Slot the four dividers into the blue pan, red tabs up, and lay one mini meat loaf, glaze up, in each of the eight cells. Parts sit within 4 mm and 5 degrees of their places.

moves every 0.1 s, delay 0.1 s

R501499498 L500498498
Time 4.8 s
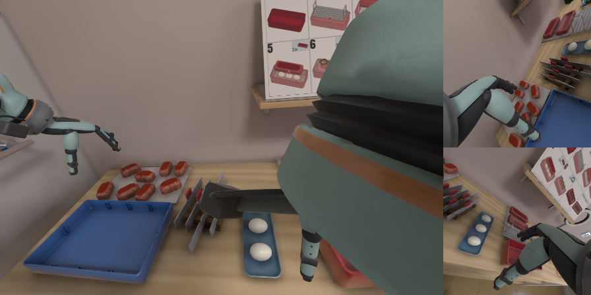C530 R524552285500600500546500589081t513490603i518589604m503590605e585501245 L424549335499600500454500411081t513510603i518411604m503411605e373552275 E527521

R500495498e498492495 L500495498e499495498
R499487497501500500500e494478487 L500487497501500500500e498484494
R499478496e492468482 L500478496e497475493
R500475496e493467483 L500474496e497471494
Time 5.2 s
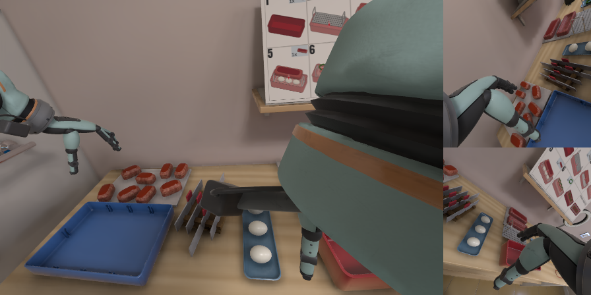C530 R524552286500600500546500589081t513490603i518589604m503590605e585500243 L425549336499600501454500411081t513510603i518411604m503411605e373552275 E527521

R501477498e494470486 L500476498e498471496
R502483500e494474490 L501482500e498475496
R502491502e496483495 L502491502499500500500e499484498
R502498502499500500500e497493499
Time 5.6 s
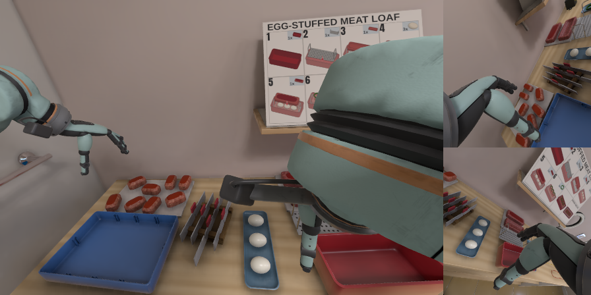C527 R528554292500600500546500589081t513490603i518589604m503590605e585498242 L428551342499600500453500412081t513510603i518411604m503411605e376551280 E527521

hold
L501498499
hold
hold
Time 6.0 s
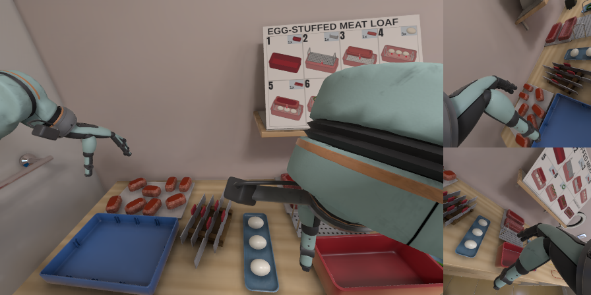C527 R528555292500600499546501589081t513490603i518589604m503590605e585496241 L428553343499600500453499412081t513510603i518411604m503411605e375550279 E527521

R500498497 B501500504
B505500515
B510501531
B514502546
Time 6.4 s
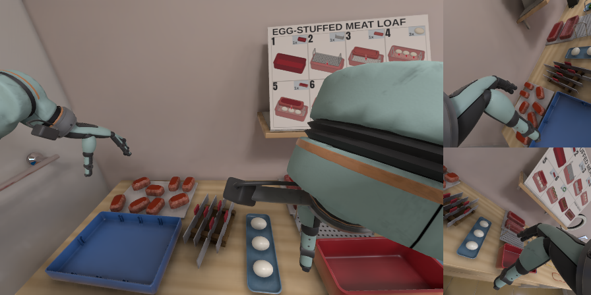C527 R528555293500600500546500589081t513490603i518589604m503590605e585497243 L428552343499600500453500412081t513510603i518411604m503411605e376551281 E527521

B517503557
L500499500 B520503564
B521503567
B520503566
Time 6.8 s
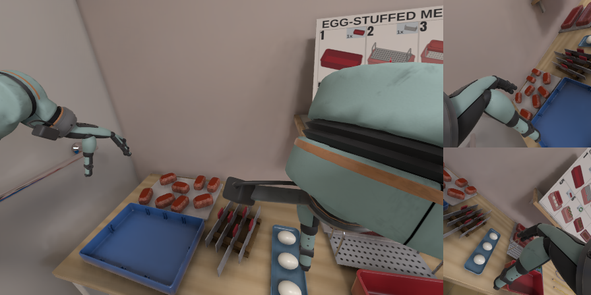C527 R528555292500600499546501589081t513490603i518589604m503590605e584496241 L428553343500600500453500412081t513510603i518411604m503411605e375551280 E527521

B518502560
B515502550
B511501537
B506501521
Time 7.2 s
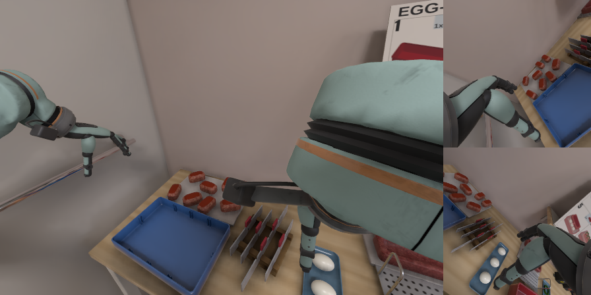C527 R528555292500600499546500589081t513490603i518589604m503590605e585496239 L428552343499600500453500412081t513510603i518411604m503411605e376551280 E527521

hold
hold
hold
hold
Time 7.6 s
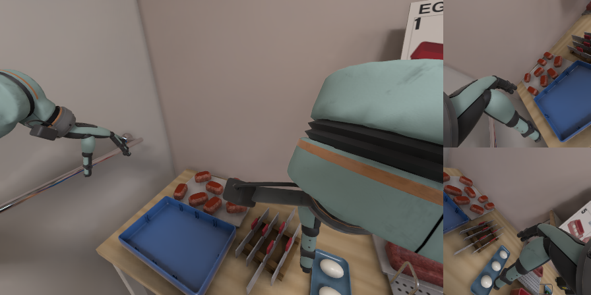C527 R528555292500600500546500589081t513490603i518589604m503590605e585496241 L428552343500600500453500412081t513510603i518411604m503411605e376551280 E527521

hold
hold
hold
hold
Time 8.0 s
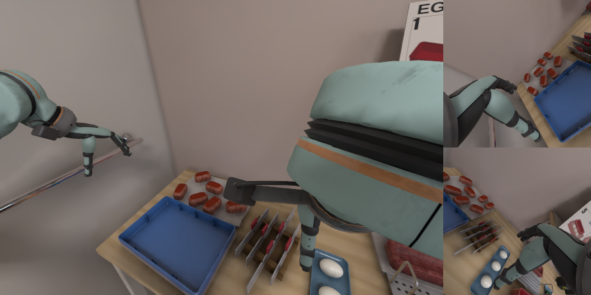C527 R528555292500600499546501589081t513490603i518589604m503590605e585496241 L428552343499600500453499412081t513510603i518411604m503411605e375551280 E527521

E500501
E499516
E497542
E495567
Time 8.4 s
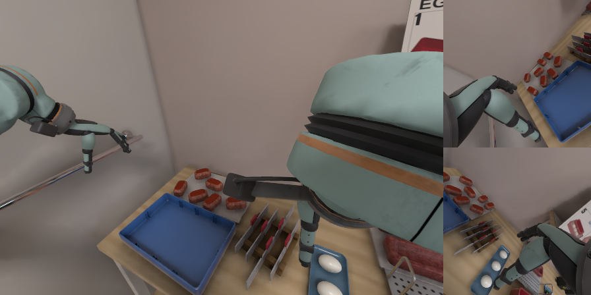C529 R528554293500600499546500589081t513490603i518589604m503590605e585496242 L428552343499600500454500411081t513510603i518411604m503411605e375550280 E527523

E494575
E495561
hold
hold
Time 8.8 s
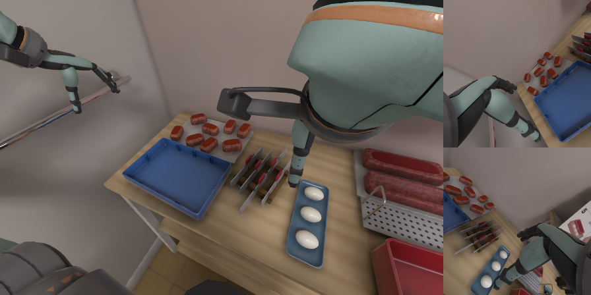C547 R527548296500600499544500590081t513490603i518589604m503590605e585490247 L426546344499600500456500410081t513510603i518411604m503411605e375544279 E526540

hold
hold
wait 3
L501499499
L501500501501500500500
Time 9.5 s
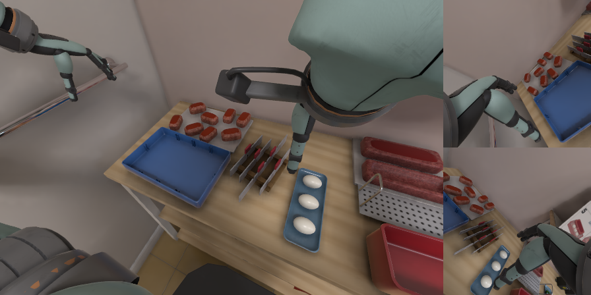C548 R527548296500600499544500590081t513490603i518589604m503590605e585489247 L426545344499600500456500410081t513510603i518411604m503411605e375544279 E526541

L501503505504501500500
L502506509506502500500
L504510514509503501500
L506512518512504502500
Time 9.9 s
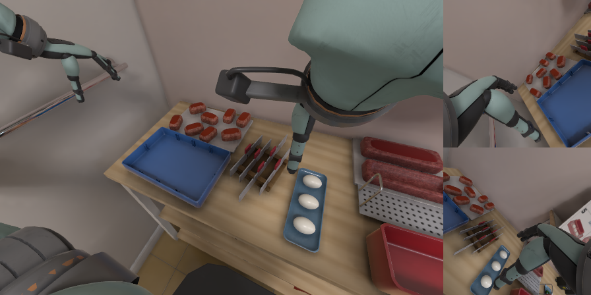C548 R527548296500600499544500590081t513490603i518589604m503590605e585489247 L426548348499600506454505411081t513510603i518411604m503411605e374545280 E526541

L509514522515506502500e501520505
L514515524519509503500e502525508
Re500501502 L521515526522511505500e504528509
L529513527526514506500
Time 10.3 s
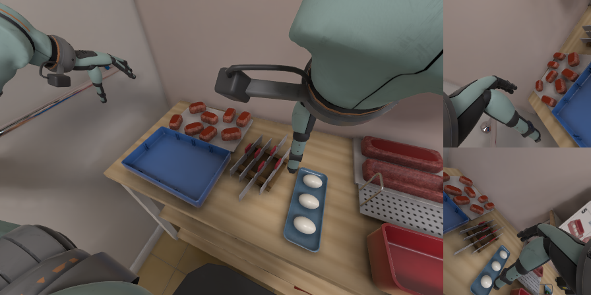C548 R527547296500600499544500590081t513490603i518589604m503590605e585489247 L431555359497595530444524421081t513510603i518411604m503410605e375553281 E526541

L540509524531518507500
L553505518535521508500
L565496511538523507500
L571485507538522498500e523534525
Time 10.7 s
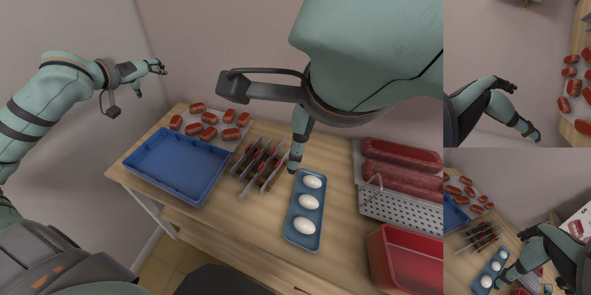C548 R527548296500600499544500590081t513490603i518589604m503590605e585490247 L455558372505565576420548464081t513510603i518411604m503410605e381570290 E526541

L570474508532520483500e528529529
L567466510521520470500e533521535
L569465505513526466500e538514539
L574471493508534471500e541506540
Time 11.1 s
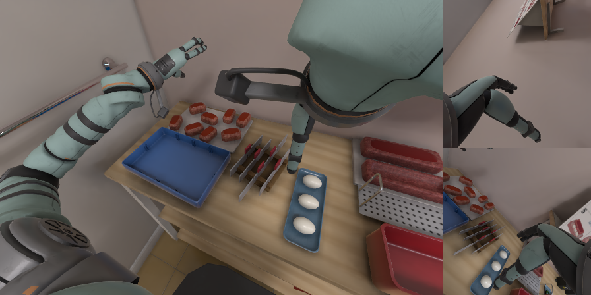C548 R527548296500600499544500590081t513490603i518589604m503590605e585489247 L482545376541530586436576503081t513510603i518411604m503410605e391578301 E526541

L580482476505541481500e544499539
L582495460503546493500e546492538
L579510448502548505500e547486535
L571526442500547517500e546480532
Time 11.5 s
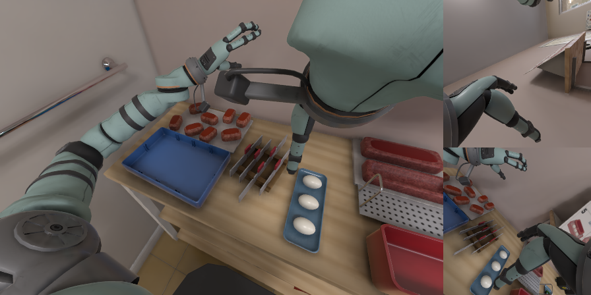C548 R527548296500600499544500590081t513490603i518589604m503590605e584489247 L523542359591514538469585542081t513510603i518411604m503410605e415577321 E526541

L557539443498544528500e545474528
L541549450497538538500e544471524
L525552461498531544500e541468519
L511550473499522547500e538467515
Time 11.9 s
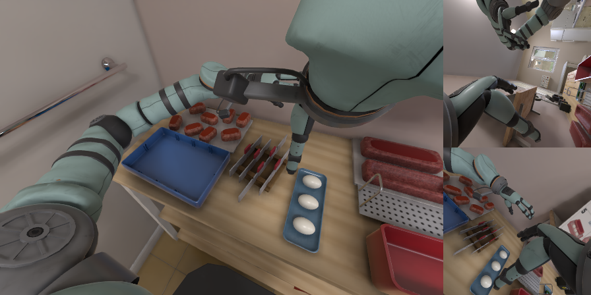C548 R526548296500600499544500590081t513490603i518589604m503590605e584489247 L540561338584554489461572558081t513510603i518411604m503410605e429569329 E526541

L500543485500513547500e534468510
L492535494502506545500e530470507
L487526501504502541500e527472504
L486517506505498535500e522476502
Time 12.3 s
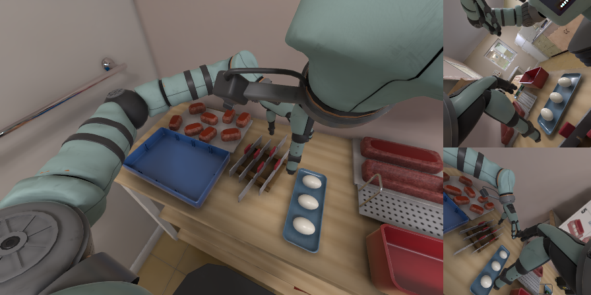C548 R526548296500600499544500590081t513490603i518589604m503590605e584489247 L536582333522596480432530567081t513510603i518411604m503410605e446553334 E526541

L487509507505496528500e518480501
L489505506504496520500e513486500
L493502504503497513500e510491500
L497500501502498507500
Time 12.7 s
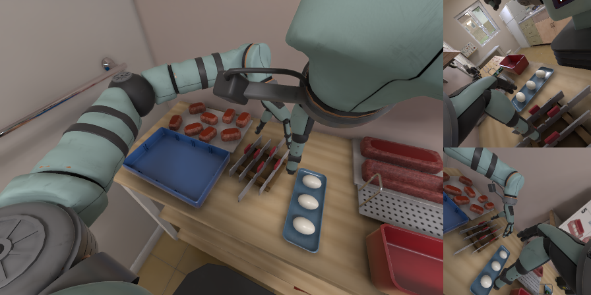C548 R526548296500600499544500590081t513490603i518589604m503590605e584489247 L531586336493599485423504564081t513510603i518411604m503410605e450547334 E526541

hold
hold
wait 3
L500497497
hold
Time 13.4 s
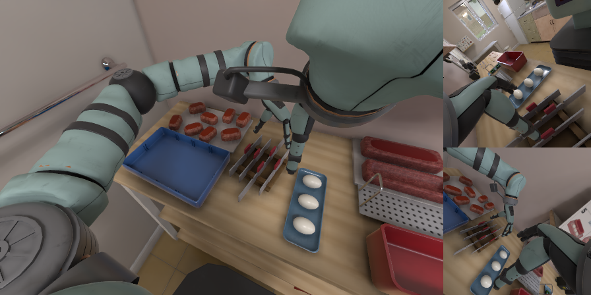C548 R526548296500600499544500590081t513490603i518589604m503590605e584489247 L530586337489598486422500563081t513510603i518411604m503410605e451545334 E526541

hold
hold
L500501499t500496501i500504501m500504500
L500505499t500490501i500510501m500510500
L500509499t500489501i500512501m500512500
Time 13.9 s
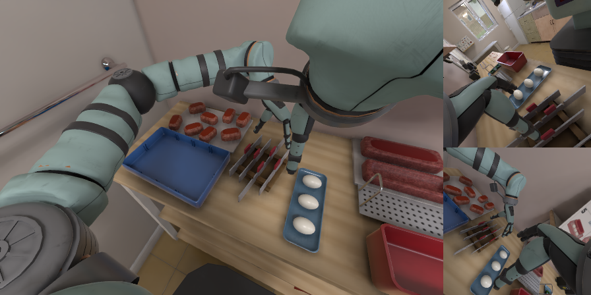C548 R526548296500600499544500590081t513490603i518589604m503590605e584489247 L530586336489598486422500563081t513510604i518412605m503411605e451546334 E526541

L500511499t500487500i500512500m500512500
L500513499t500489500i500511500m500512500
L500515499t500489500i500511500m500512500
L500516499t500487500i500511500m500512500
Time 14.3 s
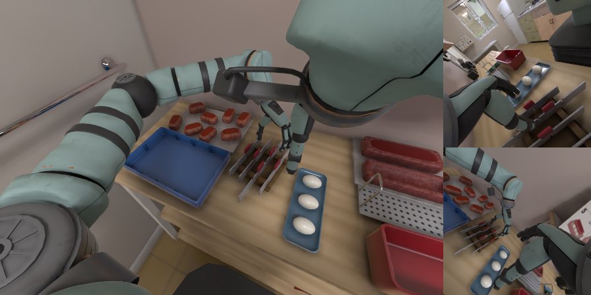C548 R526548296500600499544500590081t513490603i518589604m503590605e584489247 L530591336489598486422500563055t513495605i518428606m504426605e451548334 E526541

L500516499501500500500t500488500i500512500m500512500
L500515499t500490500i500513500m500512500
L500514499t500490500i500506500m500508500
L500511498t500496500i500506500m500505500
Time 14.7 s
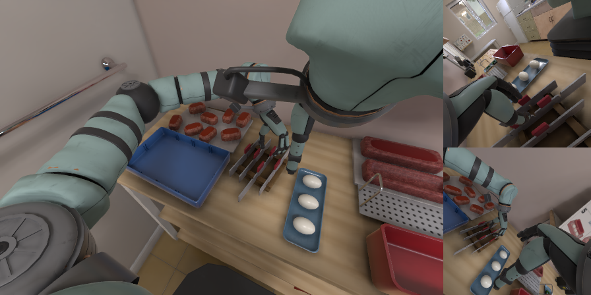C548 R526548296500600499544500590081t513490603i518589604m503590605e584489247 L530599337489598487422500563027t513481605i518442606m504441605e451552334 E526541

L500508498t500496500m500504500
L500504499t500498499i500504499m500502499
L500501499t501490498i500507498m500504499
Lt500498500i500500499m500501500
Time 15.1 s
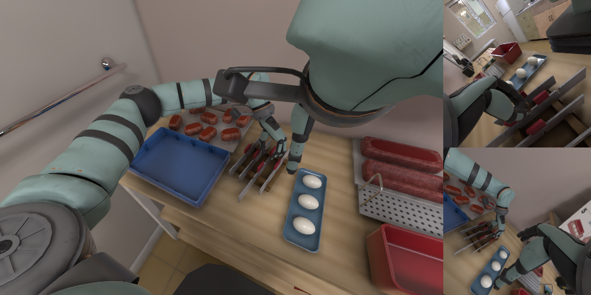C548 R526548296500600499544500590081t513490603i518589604m503590605e584489247 L530603337489599487423500563015t513475605i518448606m504447605e451555334 E526541

Li500498500
hold
Lm500499500
L499500499t500497500i500501501m500503500
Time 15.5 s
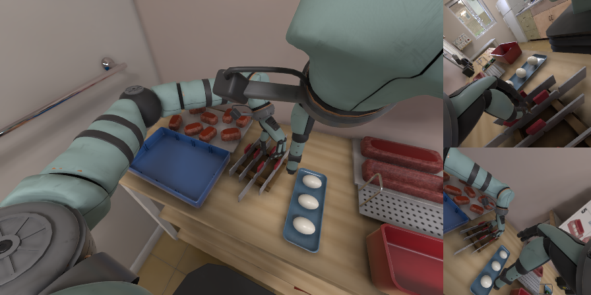C548 R526548296500600499544500590081t513490603i518589604m503590605e584489247 L530603337489599487422500563012t513473604i518448605m504449605e451555334 E526541

L499505499t500495500i500503501m500505500
L499510498t500495500i500504500
L500514498t500495500i500506500m500505500
L500516499t500495500i500506500m500505500
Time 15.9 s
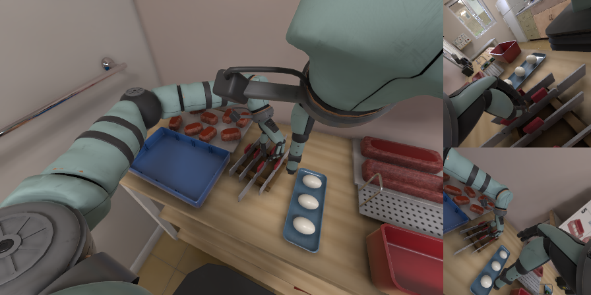C548 R526548296500600499544500590081t513490603i518589604m503590605e584489247 L530607337489599487422500563004t513469605i518451606m504453605e451557334 E526541

L500515499t500495500i500506500m500505500
L500511499t500496499i500504499m500502500
L500507499500500500500t500492497i499506497m500503498
Lt501489496i499506497
